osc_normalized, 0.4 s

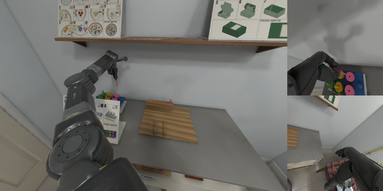R 350 -232 588, 0 0 -100, 100 0 0, 96, tips 15 -12 123, 21 106 124, 4 106 125, -13 107 122, -28 104 102. L 351 821 297, 0 0 -100, -26 -97 0, 5, tips 14 -35 125, 24 -54 127, 6 -57 126, -9 -41 64, -22 -39 58. Base. Head 50 35. Camera 46 70 657, 52 63 -58, 77 -64 0

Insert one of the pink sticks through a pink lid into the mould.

[0.000, 0.000, 0.000, 0.000, 0.000, 0.000, -1.00, 0.000, 0.000, 0.000, 0.000, 0.000, 0.000, 0.000, 0.000, 0.000, 0.000, 0.000, 0.000, 0.000, 0.000, 0.000, -0.071, 0.083, -0.087, 0.003, -0.009, -0.002, 1.00, 0.000, 0.000, 0.000, 0.000, 0.000, 0.000, 0.000, 0.000, 0.000, 0.000, 0.000, 0.000, 0.000, 0.000, 0.000, 0.000, 0.000, 0.000, 0.000, 0.000]
